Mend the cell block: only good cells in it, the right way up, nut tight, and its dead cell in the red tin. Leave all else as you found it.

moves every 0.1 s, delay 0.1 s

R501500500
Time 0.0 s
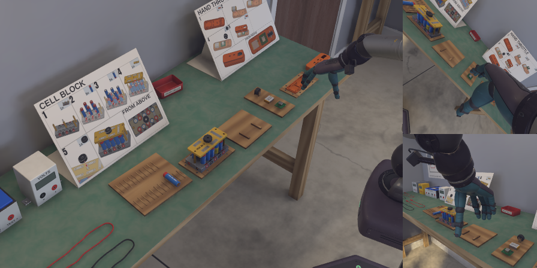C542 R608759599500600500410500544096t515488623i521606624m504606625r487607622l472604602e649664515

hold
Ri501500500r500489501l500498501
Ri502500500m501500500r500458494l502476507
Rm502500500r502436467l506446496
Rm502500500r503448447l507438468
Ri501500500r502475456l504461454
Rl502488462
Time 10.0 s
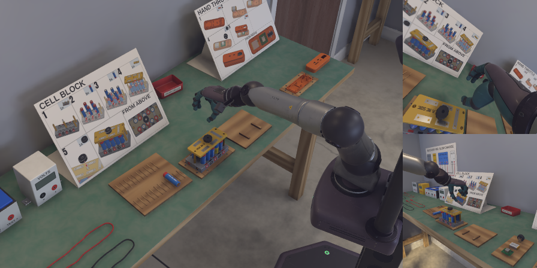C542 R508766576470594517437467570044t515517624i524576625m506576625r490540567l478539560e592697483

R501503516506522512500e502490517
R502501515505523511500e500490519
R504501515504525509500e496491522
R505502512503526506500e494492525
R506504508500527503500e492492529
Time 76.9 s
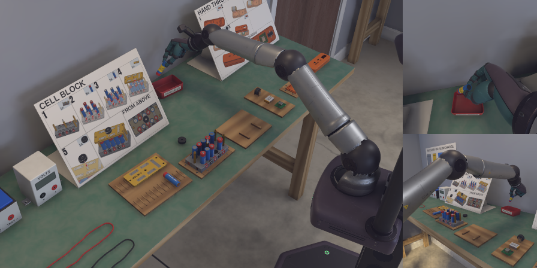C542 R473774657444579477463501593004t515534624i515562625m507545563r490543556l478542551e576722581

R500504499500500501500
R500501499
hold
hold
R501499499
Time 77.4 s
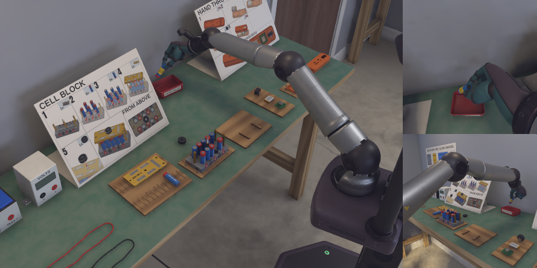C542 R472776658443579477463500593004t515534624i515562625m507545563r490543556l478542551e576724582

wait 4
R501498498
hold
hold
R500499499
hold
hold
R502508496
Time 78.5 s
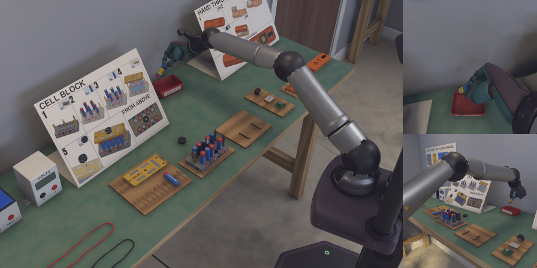C542 R472776657443579477463500593004t515534624i515562625m507545563r490543556l478542551e576723582

R503516493500501500500t501513496i502489496
R503525492t501512496i502490497
R502527494t501511497
R502526496i501490497
R503523499t501510497i501490497
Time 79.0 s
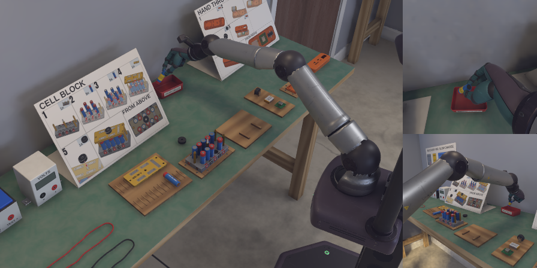C542 R472783655443579477463500593005t515534624i516562625m507545563r490543556l478542551e576723581

R505517500t501509497i501491497
R508513502
R509509503
R510509503
R509509503
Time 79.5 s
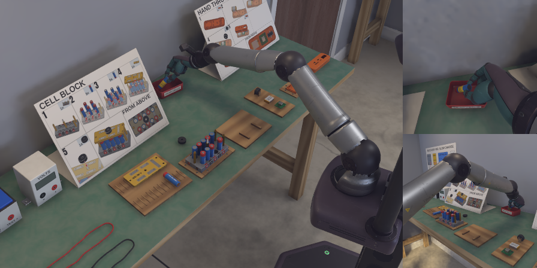C542 R475792656443579477463500593005t515534624i515562625m507545563r490543556l478542551e578725584

R509509502
R508509502
R507508501
hold
R502502500
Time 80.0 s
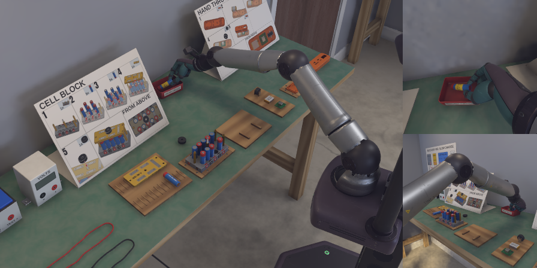C542 R478795657443579477463500593005t515534624i515562625m507545563r490543556l478542551e579725586

hold
hold
R501499499
Rt500507498i501494498
Rt500502500i500498500
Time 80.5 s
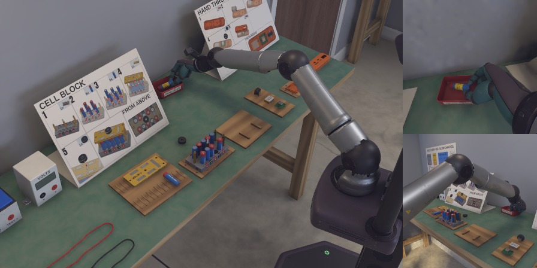C542 R478796657443579477463500593005t515534624i515562625m507545563r490543556l478542551e580725586

Rt500499500i500501500
Rt500497500i500502500
hold
hold
R501498499t500497500m500499503r500498502l500499502
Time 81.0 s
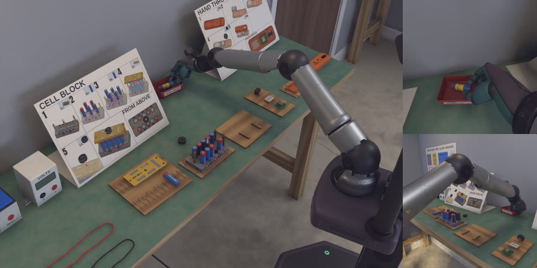C542 R478796657443579477463500593009t515531624i515564625m507545563r490543556l478542551e580725586

R501491499m500498504r500499504l500499503
R501481499m500499507r500498507l501498506
R501468499i500501500l501500504
R501459498r500500504l501500502
R501451491497501499500m500500502r500500502l500500502
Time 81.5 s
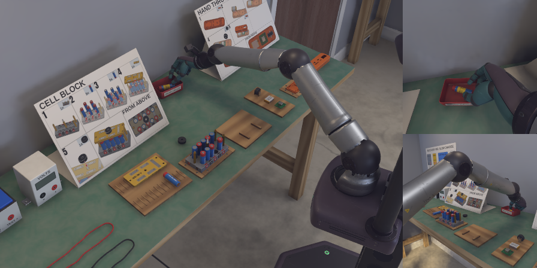C542 R478789657443579477463500593011t515528624i515565625m507543570r490541562l478540556e580721584

R501448482494503497500m500500502r500500502
R503456467489505493500m500500502
R504468452484506490500m500500502r500500502l500500502
R505484439479507488500m499500502r500499501
R505493432477508487500r500499501
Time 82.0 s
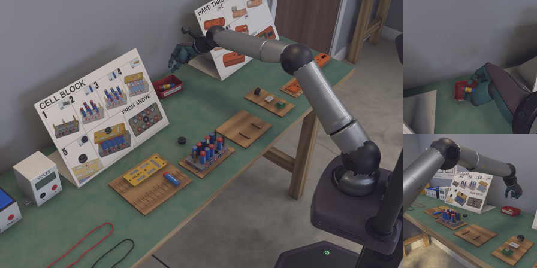C542 R479772647447579471468513594011t515528624i515566625m507543572r490541565l478540558e579712574

R506498427478510484500l501499501
R506500425481512482500
R506500423485514480500
R506500422488515480500
R506499422490515479500
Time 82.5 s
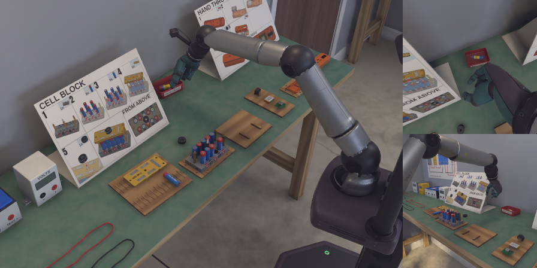C542 R481770612459579454494548588011t515528624i516566625m506543573r490540566l479539560e574702553

R506500422492516479500
R506499422498516480500
R506499421503517480500
R506499420507517480500
R506499419510517481500
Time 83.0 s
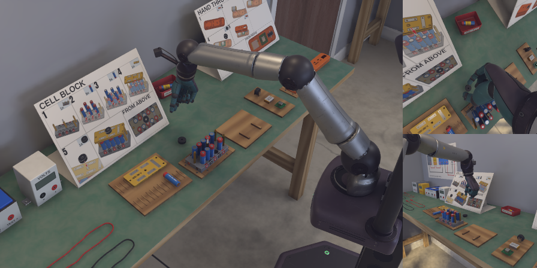C542 R484770582471586457527550582011t515528624i516566625m506543573r490540566l479539560e571699538

R506500419514517484500
R507500419518516488500
R507500420521516491500
R506503423523515493500
R505514432522513494500
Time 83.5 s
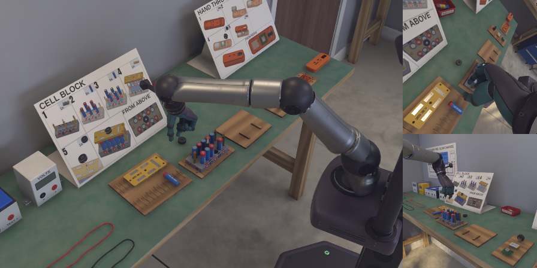C542 R487770544484598487559520578011t515528624i516566625m506543573r490540566l479539560e567704510

R505526442519510495500
R504538461513507497500
R503542477508504498500
R502537491
R502526497
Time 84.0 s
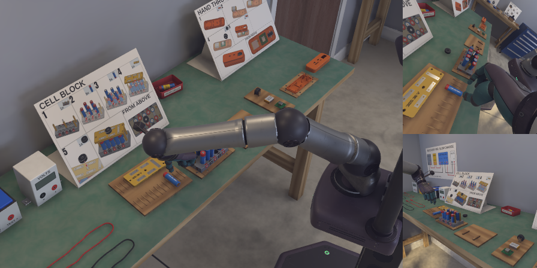C542 R488782526489599511569500573011t515528624i516566625m506543573r490540566l479539560e563713497

R502513500
hold
hold
R501499500
hold
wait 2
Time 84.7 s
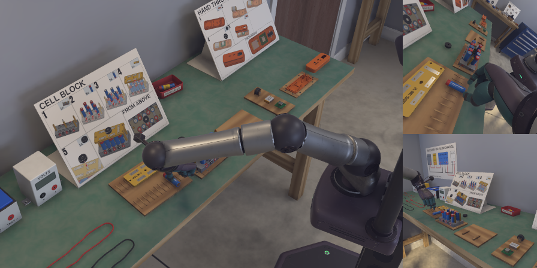C542 R488789525490599512569499572011t515528624i516566625m506543573r490540566l479539560e562715496

hold
hold
R502499502
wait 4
R501506502
R502513503e496504503
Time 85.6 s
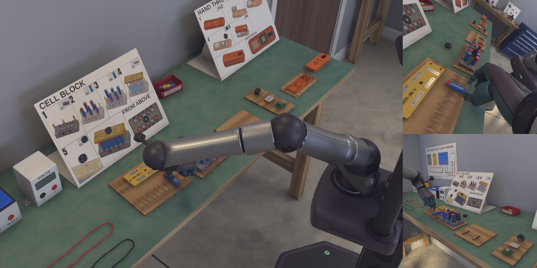C542 R488789525490599512569499572011t515528624i516566625m506543573r490540566l479539560e562715496

R502519504
R502519504
R502517503
R502515501
R501512500
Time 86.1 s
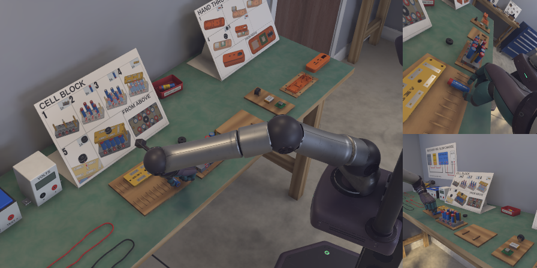C542 R488796527490599512569499572011t515528624i516566625m506543573r490540566l479539560e560717497

R501510500
R501506500
Ri499502500
Rt500505499i500497499r500500499l500500499
Rt501509498i501493498m500500497r500500497l500500497
Rl501500497
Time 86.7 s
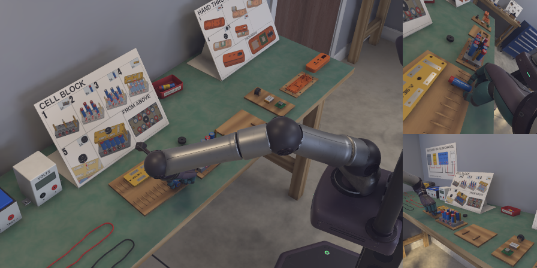C542 R488799526489599511569499572010t515529624i515566624m506543574r490540566l479539560e560718496

Rm501500497r500500497
Rm501500497r500500497l501501497
Rt500508498i500494499m500500497
R502502502t501510497i501492498m500500497r500500497
R502501502m500500497r500500497l500500498
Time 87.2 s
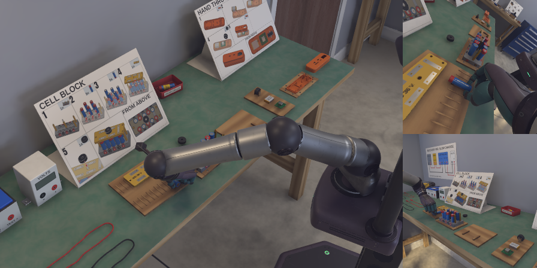C542 R488799526489599511569500572006t516532623i516562624m507543569r490540561l479540555e560718496

Rt501511497i501491497m500500497l500500498
Rm500500497r500501497l500500498
Rm500501498l500501498
Rm500501498
Rr499501499
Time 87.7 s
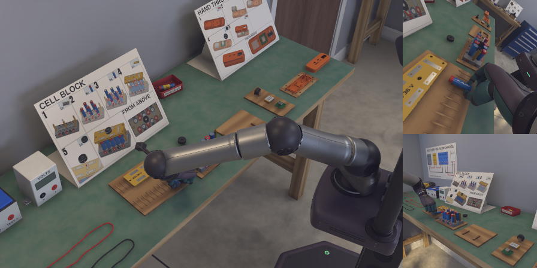C542 R488799527489599511569499572005t515533623i516561624m507544564r491541557l479540552e559718497

hold
Rm500501499r499502499l500501499
hold
hold
R501499500500500500500
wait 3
Rt500506499i501494499
Rt500501500i500499500
R502500501t500499500i500500499
Rt500500499i500500499
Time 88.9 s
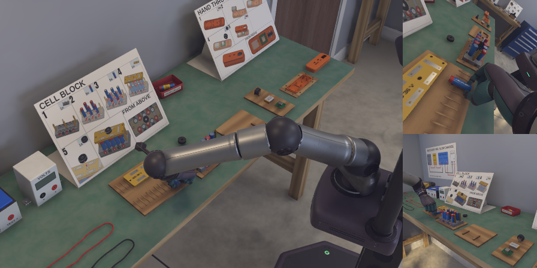C542 R488799527489599511569499572006t515533623i516562624m507545562r490543556l478542551e559718497

R503500501t500501500i500500501m499498512r500498510l501497509
Rt501506499i501496500m500498510r500498508l501498507
R502500501t501512498i502490498m500500505r500499504l500499504
Rt501513497i502489497m500500497r500500497l500501498
Rm500500497r500500497
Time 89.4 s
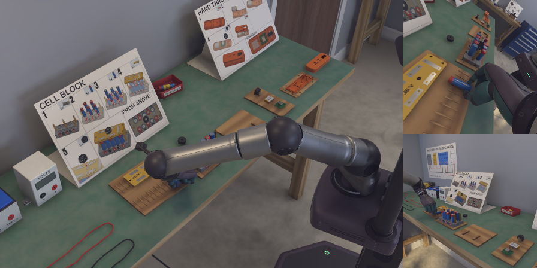C542 R488799526489599511569499573005t516533624i516562625m507544571r490541563l478540557e560718496

Ri501489497m500500497r500500497l501501498
Rt501512496m500500497r500501497l501501498
Rm500500497l500501498
Rm500500497r500501497l500500498
hold
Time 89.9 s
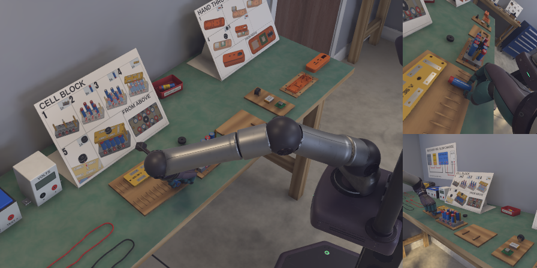C542 R488799527489599511569499573004t516533624i516561625m507543565r490542558l478541553e560718496

Rm500501498r500501498l500501498
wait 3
R502500501t501511497i501491497m500501499r500501500
R502499501501501500500t501508498i501494498
R501497501t500506499i500496499
R501495501501500501500t500505499i500498499m500500501r500500501l501500501
R501494501t501503500i500499500m500499503r500499502l501499502
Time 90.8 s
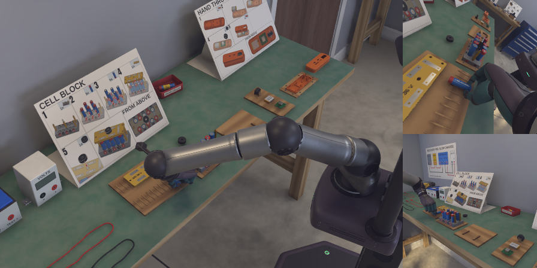C542 R488799527489599512569499572006t515533624i516562625m507545562r490543556l478542551e560718496

R501492501501500502500m500499504r500499503
R500491502502500502500t501502500i500498500r500499503l500499503
R499488503503500503500i500497499m500500503
R497487504503500503500m500500503r500499502l500499502
R496486505503500504500r500499502l501499502
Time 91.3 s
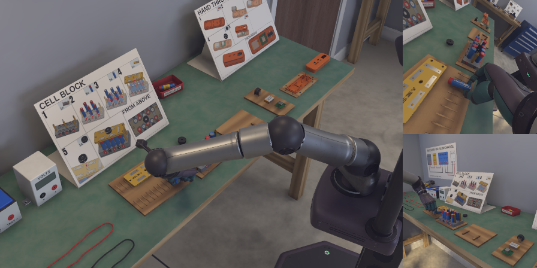C542 R488796527487598514569499572006t516533624i515563625m507544566r490542560l478541554e561717496

R495486506503500504500m500500502
R495487506504500504500i500498500
R494488507504500504500t499502499m500500501r500500501
R493489507504500504500
R493491508m499500501l500500501
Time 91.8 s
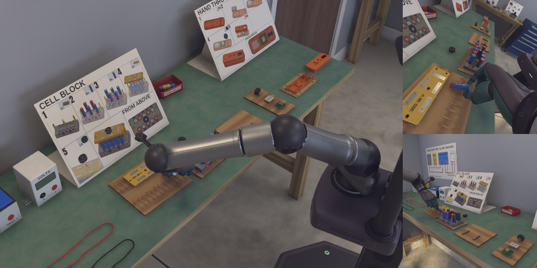C542 R485790530482596519569499572006t516533624i515563625m507544569r490541562l479540556e562716495

R494493507502500502500
R497496506
Rt501502500m500500501
R501499501500500501500
hold
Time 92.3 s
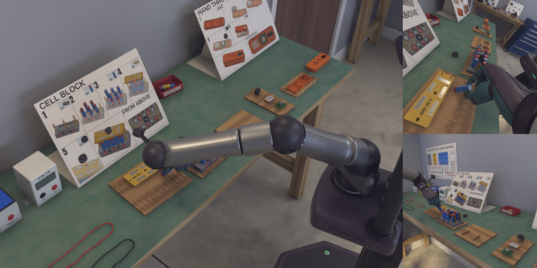C542 R482788532479595522569499572006t515533624i515563625m506544570r490541562l479540557e561716496

hold
Rt500504499i500495499
Rt500506498i501493498m500500498r500500499l500500499
Rt500507498i501493498m500500497r500500497l500500498
Rt501507498i501493498m500500497
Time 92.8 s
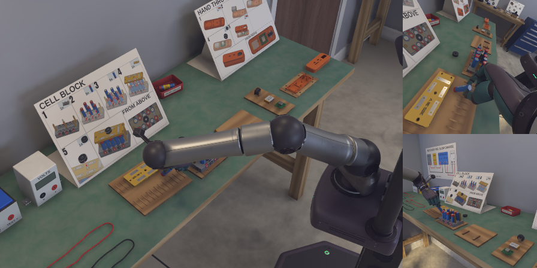C542 R482788532478595522569499572005t515533624i515563625m506544570r490541562l479540557e561716496

Rm500500497r500500497l501501498
Rm500500497r500501498l501501498
hold
hold
R501492501m500501499r499501499l500501499
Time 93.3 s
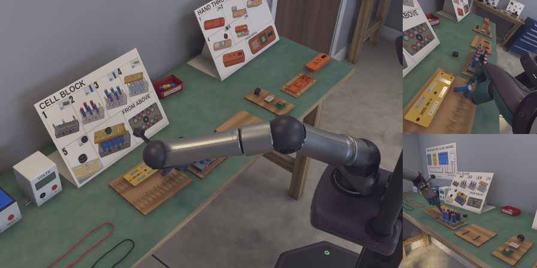C542 R482788532478595522569499572005t515533624i515562625m506544565r490542558l479541553e561716496

R501483501
R502467501
R503454503500498499500
R507445512499492495500
R512445524497484491500
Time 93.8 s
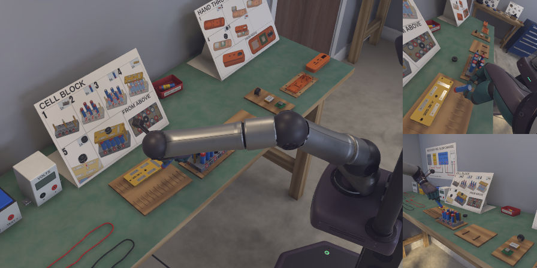C542 R483774533479596521567498574005t515533624i515562625m506545565r490542558l478542553e564711498

R520460543495472484500
R527479559493461478500t500508498i501493498
R532493569494453473500t501510497i502491497m500500499r500500499l500500499
R534499571495450473500t501511497i502490497
R532500563497454475500t501513496i502488496
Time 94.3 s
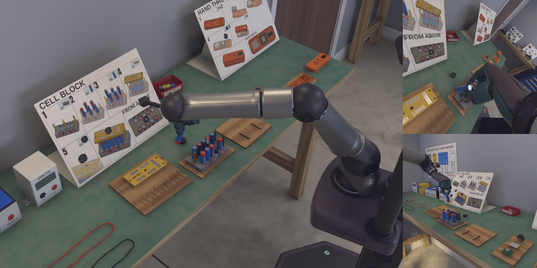C542 R495764557504600507515493599005t515534624i516562625m506545564r490542557l478542552e577696510

R528500554499460479500t501514496i501487496m500500499r500501499l500500499
R520500539500470485500t502515495i502485495
R513500526500480490500
R507499514500489495500
R504499506t501513496i502487496
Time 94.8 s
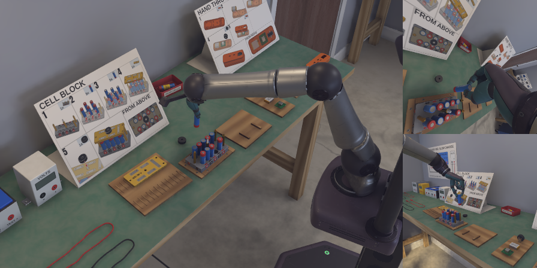C542 R503764573522597511472496596004t515534624i516562625m506545563r490543556l478542551e584690517

R502499502501499500500t501508498i501492498
Rt501506498i501494498
Rm500500501
Ri501493498r500499501l501500501
Rt500507498
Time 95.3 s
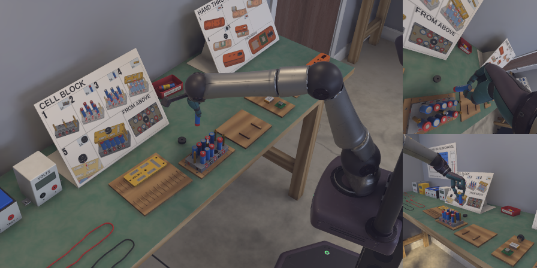C542 R504764574523597512470495595005t516534624i516563625m507545564r490543556l478542551e585689518

hold
hold
R509499495499500500500
R516499489
R525499481
R530498478499500500500
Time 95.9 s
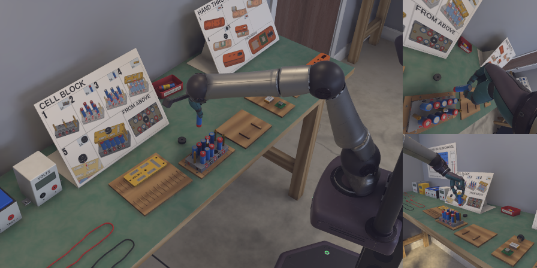C542 R507764572523597511470496595005t515534624i516563625m507545564r490542557l478541552e589687517

R531499476
R530500478
R523506483
R516512489
R508519495499500499500
